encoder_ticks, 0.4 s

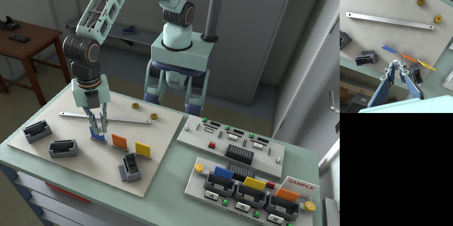R joints 14 42 11 76 -8 62 -39, 617 -78 1013, 0 0 -100, -59 81 0, 13. Torso joints 406. Base. Camera 1070 285 1616, -69 -20 -70, -32 95 5
2211,2530,2172,2911,1956,2759,1606,13,406,0,0,2048

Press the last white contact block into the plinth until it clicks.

2160,2427,2213,3084,1944,2696,1592,0,406,0,0,2048
